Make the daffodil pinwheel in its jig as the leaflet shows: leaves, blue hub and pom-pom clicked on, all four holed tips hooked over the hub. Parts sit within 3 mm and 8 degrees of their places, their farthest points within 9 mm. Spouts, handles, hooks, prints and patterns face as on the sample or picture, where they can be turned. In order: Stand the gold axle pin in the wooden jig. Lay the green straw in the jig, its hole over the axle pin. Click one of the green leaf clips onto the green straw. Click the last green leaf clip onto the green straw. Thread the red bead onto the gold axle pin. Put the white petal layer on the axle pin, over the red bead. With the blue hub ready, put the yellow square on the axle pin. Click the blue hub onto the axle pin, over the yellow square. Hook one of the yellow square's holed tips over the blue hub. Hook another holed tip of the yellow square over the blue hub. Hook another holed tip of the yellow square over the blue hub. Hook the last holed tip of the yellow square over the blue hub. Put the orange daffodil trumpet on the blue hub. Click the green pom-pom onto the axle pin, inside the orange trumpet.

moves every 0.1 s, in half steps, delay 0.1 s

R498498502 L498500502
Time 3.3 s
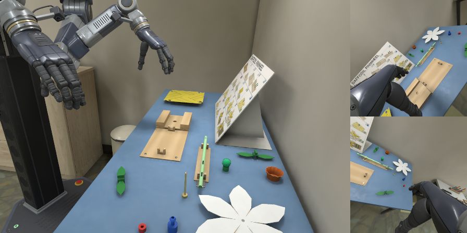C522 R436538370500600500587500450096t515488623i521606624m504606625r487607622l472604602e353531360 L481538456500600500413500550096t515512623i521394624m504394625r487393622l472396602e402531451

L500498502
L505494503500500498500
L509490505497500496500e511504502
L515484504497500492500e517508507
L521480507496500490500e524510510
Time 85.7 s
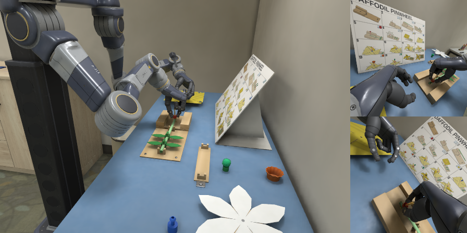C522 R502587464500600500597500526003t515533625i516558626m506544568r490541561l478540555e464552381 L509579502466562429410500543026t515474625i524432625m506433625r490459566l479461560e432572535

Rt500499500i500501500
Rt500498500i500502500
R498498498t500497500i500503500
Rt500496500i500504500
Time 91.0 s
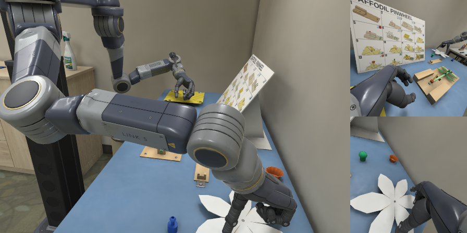C522 R538584329500600500595500532072t515488623i515605624m506544574r490540566l479539559e440534341 L509579502466562429410500543026t515474625i524432625m506433625r490459566l479461560e432572535

hold
R498500500
hold
hold
hold
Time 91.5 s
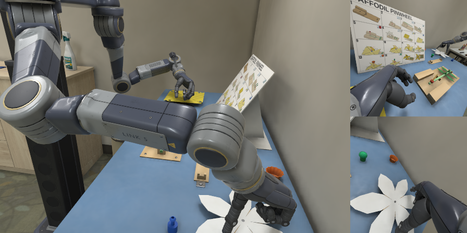C522 R538584329500600500595500532072t515488623i515605624m506544574r490540566l479539559e440534341 L509579502466562429410500543026t515474625i524432625m506433625r490459566l479461560e432572535

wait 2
R498506502
R498518502
R498524500
R498526500
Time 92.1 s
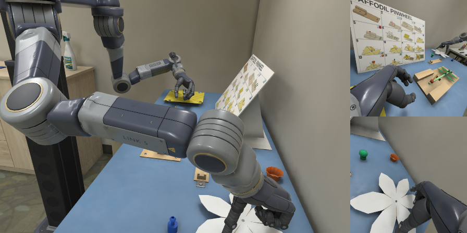C522 R538587329500600500595500532072t515488623i515605624m506544574r490540566l479539559e441535341 L509579502466562429410500543026t515474625i524432625m506433625r490459566l479461560e432572535

R498520500
R498512500
R498506502
hold
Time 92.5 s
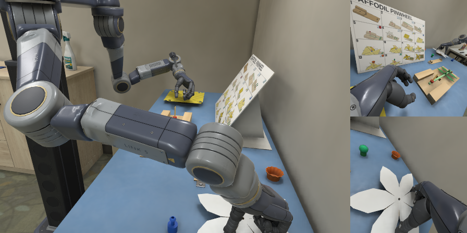C522 R538591329500600500595500532072t515488623i515605624m506544574r490540566l479539559e441537342 L509579502466562429410500543026t515474625i524432625m506433625r490459566l479461560e432572535

hold
Rt500504501i500496501
R498498500t500512501i500489501
Rt500504501i500497501r500500499
Rt500504502i500497501m500500497r500500498l500500498
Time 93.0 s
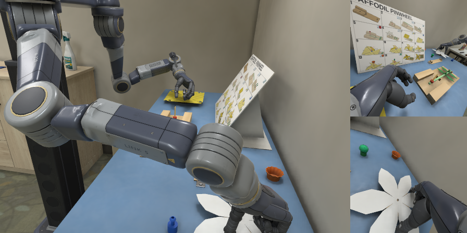C522 R538591329500600500595500532064t515492624i515599626m506544574r490540566l479539559e441537343 L509579502466562429410500543026t515474625i524432625m506433625r490459566l479461560e432572535

Rt500505501i500494501r500500497
Rt500507501m500500497r500500497l500500497
Ri500496500m500500497
Rr500501498l500501498
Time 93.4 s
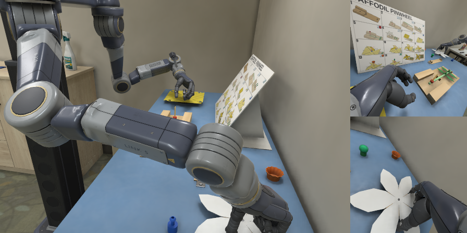C522 R538591329500600500595500532060t515495625i515596626m506544571r490540563l478539557e441537343 L509579502466562429410500543026t515474625i524432625m506433625r490459566l479461560e432572535

hold
Ri500496501m500500499
R498488500
R498476502
R498454502e498478488
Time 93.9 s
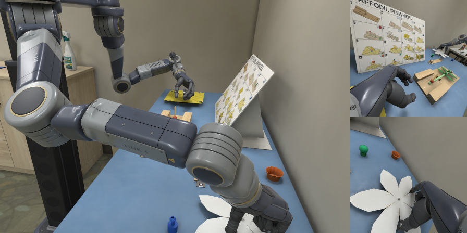C522 R538590329500600500595500532060t515496625i515597626m506544568r490541561l478540555e441537342 L509579502466562429410500543026t515474625i524432625m506433625r490459566l479461560e432572535

R495436507e493474483
R486432535e476484482
R474442566500498500500
R467454584
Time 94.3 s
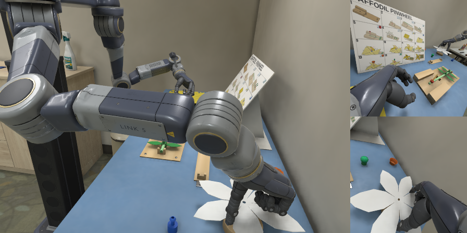C522 R537578332500600500595500532060t515496625i515597626m506544568r490541561l478541555e438533339 L509579502466562429410500543026t515474625i524432625m506433625r490459566l479461560e432572534

R465470594
R465480598500500500500e471512497
R463484598e477508498
R463482598e486508501
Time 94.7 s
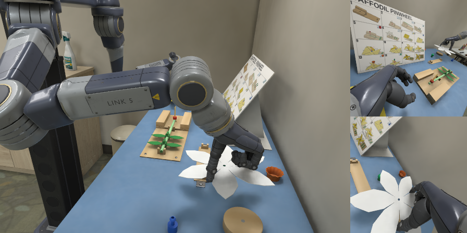C522 R529571352501600500595500533060t515496625i515597626m506544568r490541561l478540555e430535337 L509579502466562429410500543026t515474625i524432625m506433625r490459566l479461560e432572535

R463484598e494508503
R463484596e501508504
R465484594e507506505
R466484590e513504506
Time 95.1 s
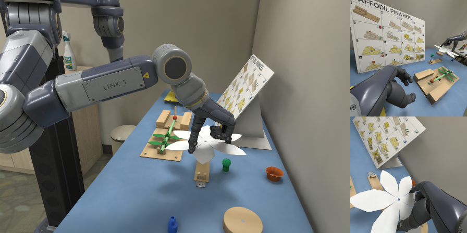C522 R521567374501600500595500533060t515496625i515597626m506544568r490541561l478540555e427537338 L509579502466562429410500543026t515474625i524432625m506433625r490459566l479461560e432572535

R470486581e520502507
R478490559
R486494535
R493498516
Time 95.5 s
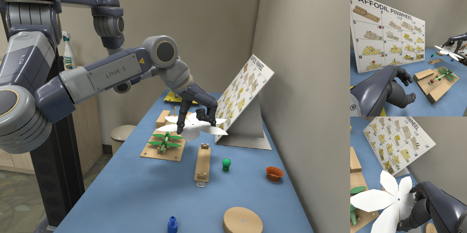C522 R515565391501600500595500533060t515496625i515597626m506544568r490541561l478540555e430538339 L509579502466562429410500543026t515474625i524432625m506433625r490459566l479461560e433572535

hold
hold
R498498500
hold
B497503500
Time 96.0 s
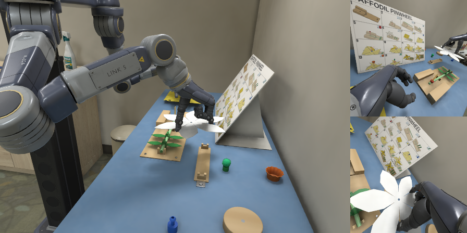C522 R515564393500600500594500533060t515496625i515597626m506544568r490541561l478540555e431538339 L509579502466562429410500543026t515474625i524432625m506433625r490459566l479461560e433572535

B489511500
B478522500
B468531500
B463536500
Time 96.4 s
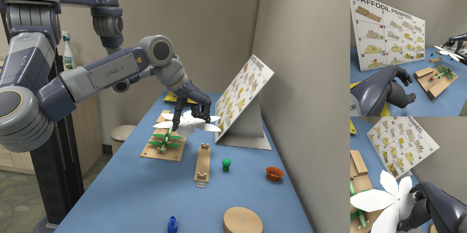C522 R510565400500600501594500533060t515496625i515597626m506544568r490541561l478540555e424538349 L504579509465562430410499544026t515474625i524432625m506433625r490459566l479461560e425572545

B464536501
B469531501
B478522500
B490510499
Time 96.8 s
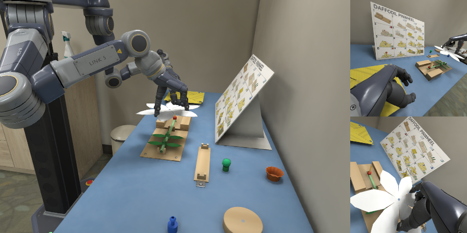C522 R497564419500600499594500533060t515496625i515597626m506544568r490541561l478540555e413538366 L491579528466561429410500543026t515474625i524432625m506433625r490459566l479461560e414572561

hold
hold
hold
hold
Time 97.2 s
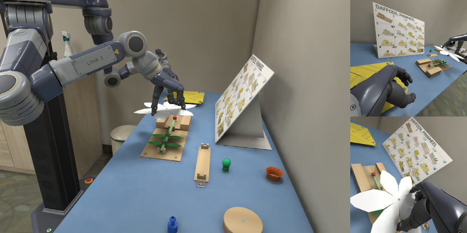C522 R497565419500600500594500533060t515496625i515597626m506544568r490541561l478540555e413538366 L491579528466562429410500543026t515474625i524432625m506433625r490459566l479461560e414572561

hold
hold
hold
hold
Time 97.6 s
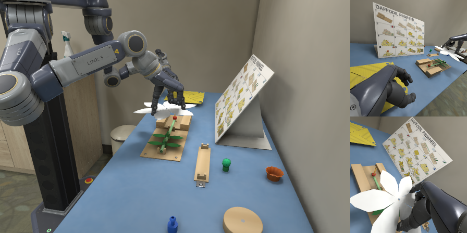C522 R496564420500600500594500533060t515496625i515597626m506544568r490541561l478540555e412538366 L491579529466562429410500543026t515474625i524432625m506433625r490459566l479461560e414572561

hold
R500500510 L504498491
R502502522t501506501i500493501m500500499r500501499l501500499 L510498480
R507508539i501492501m500500498r500501498 L524500463
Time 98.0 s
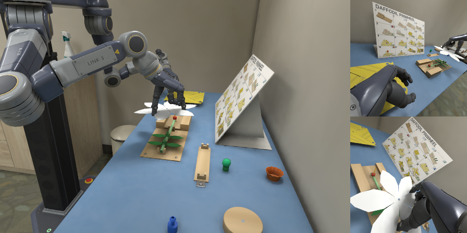C522 R496565421500600500594500533060t515496625i515597626m506544568r490541561l478541555e414538367 L492579527466562429410500543026t515474625i524432625m506433625r490459566l479461560e415572561

R513512557t500507501i500492501r500501498l500500498 L537500446
R516516572i500494501m500501498r500501498 L547498434
R517516582r499501498e561502531 L550498428
R516516587t500507501l500501499e564500537 L546498430
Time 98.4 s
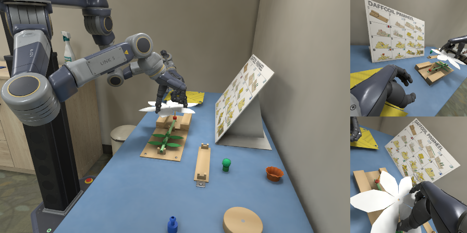C522 R499567432500600500594500533059t515496625i515595626m506544566r490542559l478541553e422540370 L499579516465562429410500544026t515474625i524432625m506433625r490459566l479461560e420571563

R516518585e561504542 L540498440
R514516575e550506541 L526498456
R510514563e541502537 L515498473
R504508544e527502527 L506498489r500501500
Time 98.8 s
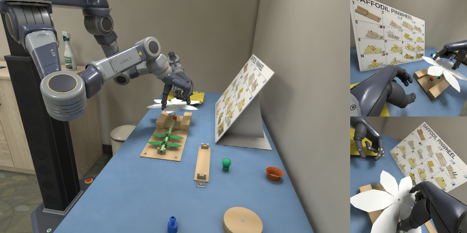C522 R503571451500600500594500533059t515496625i515596626m506545565r490542558l478541552e435540379 L508579503465562429410499544026t515474625i524432625m506433625r490459566l479461560e429569564

R503504526
R500502512
hold
hold
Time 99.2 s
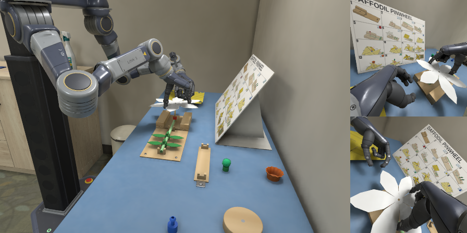C522 R504573458500600500594500533059t515496625i515596626m506545565r489542558l478542552e439541384 L509579502466562429410500543026t515474625i524432625m506433625r490460566l479461560e430569564

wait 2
R498498498
hold
R500498498
hold
R498498498
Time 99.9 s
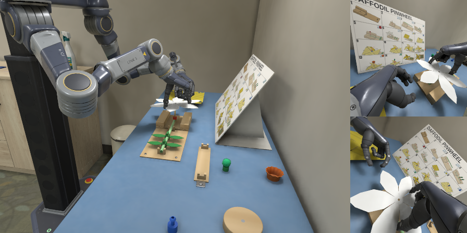C522 R505573457500600500594500533059t515496625i515596626m506545565r489542558l478542552e439540383 L509579502466562429410500543026t515474625i524432625m506433625r490460566l479461560e430569564

hold
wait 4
R498506500505498503500
R500512500509498506500
R500514498509500504500
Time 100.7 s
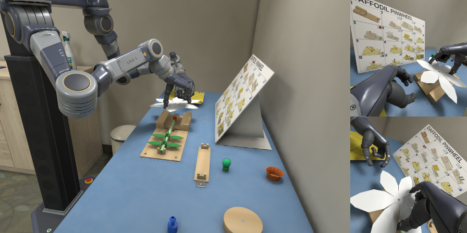C522 R504573458499600501594500533059t515496625i515596626m506545565r489542558l478542552e439541383 L509579502466562429410500543026t515474625i524432625m506433625r490460566l479461560e430569564

R498516498507500503500
R496514501
R498512500500498502500
R498512498
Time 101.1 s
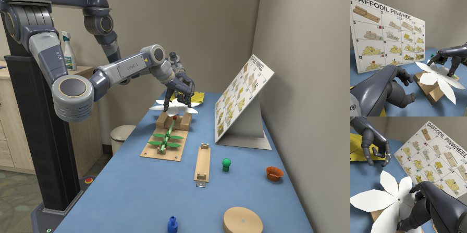C522 R504577458496600506594501534059t515496625i515596626m506545565r489542558l478542552e436543383 L509579502466562429410500543026t515474625i524432625m506433625r490460566l479461560e430569564

R498510500
hold
hold
hold
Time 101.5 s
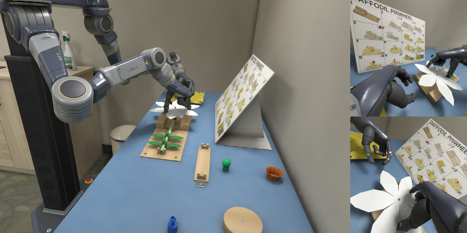C522 R504579457496600506594502534059t515496625i515596626m506545565r489542558l478542552e436544384 L509579502466562429410500543026t515474625i524432625m506433625r490460566l479461560e430569564

hold
R498500498
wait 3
R498508500
R498518500
R498524498
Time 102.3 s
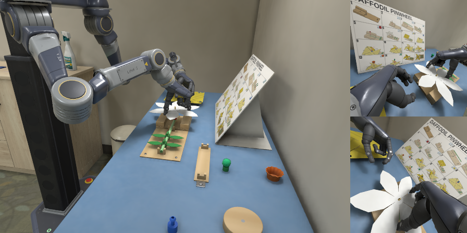C522 R504581458495600506594502534059t515496625i515596626m506545565r489542558l478542552e435545384 L509579502466562429410500543026t515474625i524432625m506433625r490460566l479461560e430569564

R500526498
R500520500e496504501
R498512500t500505501i501495501m500500499e498500498
R498506500t500502500i500498500m500500499
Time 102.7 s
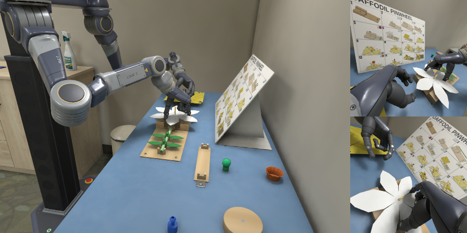C522 R505586457496600506594502534059t515496625i515596626m506545565r489542558l478542552e434547384 L509579502466562429410500543026t515474625i524432625m506433625r490460566l479461560e430569564

Rt500499500i500501500m500500501
R498502498t500498500i500502500m500500501
Rt500497500i500503500
Rt500497499i500504499
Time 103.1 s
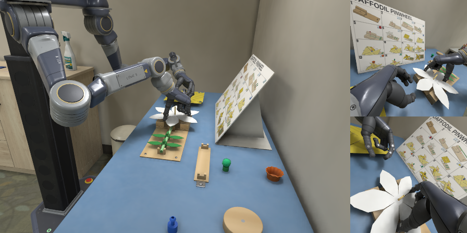C522 R504586457496600506594502535064t515493624i515598626m506545566r489542558l478542552e433547384 L509579502466562429410500543026t515474625i524432625m506433625r490460566l479461560e430569564

R501500496t501495499i500508498m500499504r500498503l500500502
R501500494t501494498i500509497m500499505r500499504l501498505
R500500492t500494498i500507497m500500506r500500504l500499503
Ri500502499m500500505r500500503l500500503
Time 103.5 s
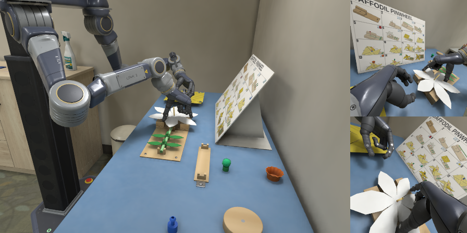C522 R505586456496600506594502535072t515488623i515606623m506544570r490541561l478540556e433547384 L509579502466562429410500543026t515474625i524432625m506433625r490460566l479461560e430569564

Ri500499500l500500502
Rt500501500i500498501r500500502
Rt500502501r500500502
Rl501500501
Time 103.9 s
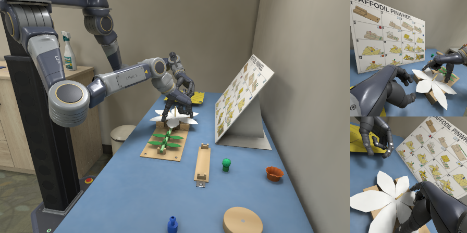C522 R505586456496600506594502534074t515486622i515606623m506544574r490541564l478540558e433547384 L509579502466562429410500543026t515474625i524432625m506433625r490460566l479461560e430569564

hold
Rr500499501l501499501
Rl500499501
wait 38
R498488500
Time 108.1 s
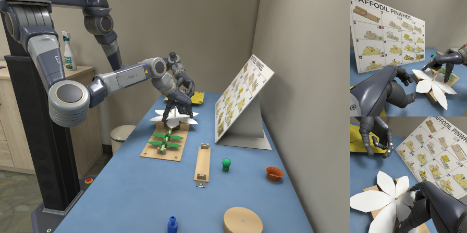C522 R505586456496600506594502534073t515487623i515606623m506544574r490540566l478539559e433547384 L509579502466562429410500543026t515474625i524432625m506433625r490460566l479461560e430569564

R498472500
R498448498
R498430490t500504501i500490502
R497440460500502500500t500512502i500481502e499470472
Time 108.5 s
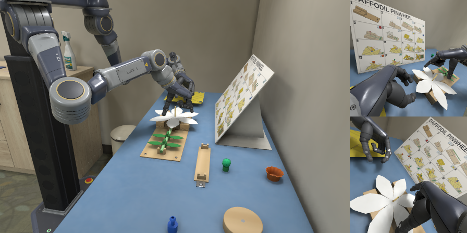C522 R505576455496600506594502534070t515488623i515603624m506544574r490540566l478539559e436543382 L509579502466562429410500543026t515474625i524432625m506433625r490460566l479461560e430569564

R495460428500504498500t500512501e472478458
R493484408498506498500t500513500i500488500
R494500401498506500500t500510500i500488500
R493508399500504500500t500512500i500488500
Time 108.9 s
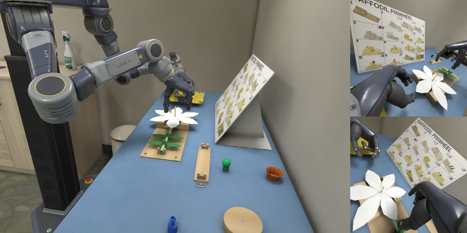C522 R504571436497600505595502531044t515505624i515583625m506544574r490540566l478539559e426541373 L509579502466562429410500543026t515474625i524432625m506433625r490460566l479461560e430569564

R494508401498504498500t500512500i500488500e440502471
R494510401498506500500t500511500i500488500e447496475
R494510401498506500500t500510500i500493500e450498481
R494508401498504498500t500509500i500494500e452498484
